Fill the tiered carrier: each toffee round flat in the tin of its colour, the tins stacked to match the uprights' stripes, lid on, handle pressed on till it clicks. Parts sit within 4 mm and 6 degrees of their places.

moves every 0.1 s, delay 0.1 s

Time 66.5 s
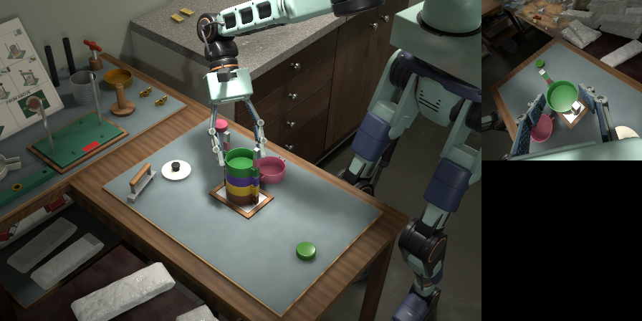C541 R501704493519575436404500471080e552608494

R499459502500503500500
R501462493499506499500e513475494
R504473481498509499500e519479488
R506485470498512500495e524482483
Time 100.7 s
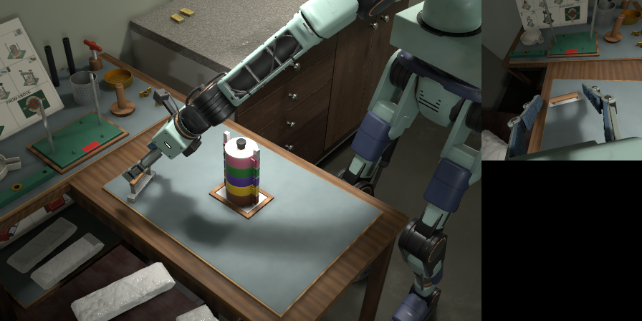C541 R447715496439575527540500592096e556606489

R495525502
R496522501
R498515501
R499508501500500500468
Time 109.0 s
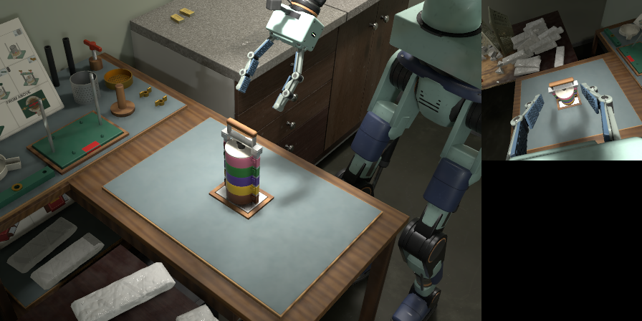C541 R513671505455574450425500566090e585545513

R519491521
R512495514
R505497509
R502499504
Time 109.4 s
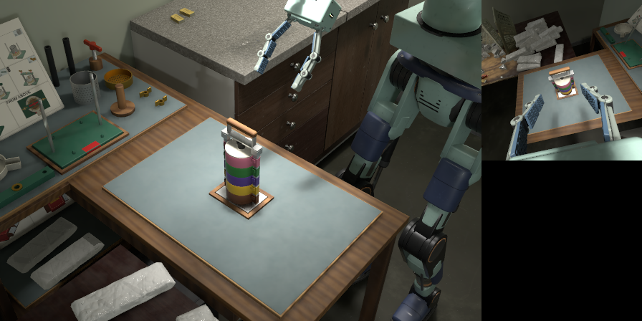C541 R521666514455574450425500566090e590539521

hold
R500500501
hold
hold
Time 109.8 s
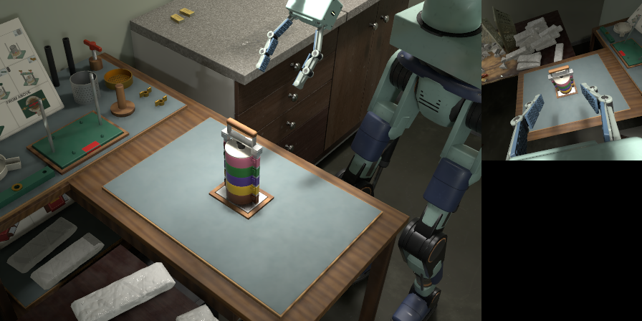C541 R522666515456574450425500566090e590539522

hold
hold
hold
hold
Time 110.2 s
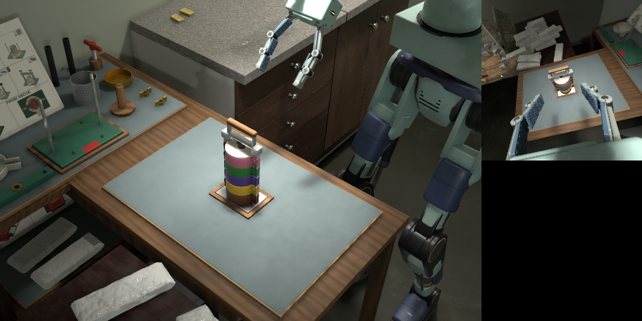C541 R522666516456575450425500566090e590539522

hold
hold
hold
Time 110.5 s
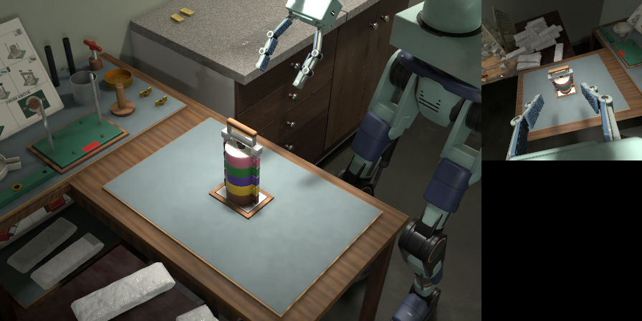C541 R522666516456575450425500566090e590539522

hold
hold
hold
hold
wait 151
done
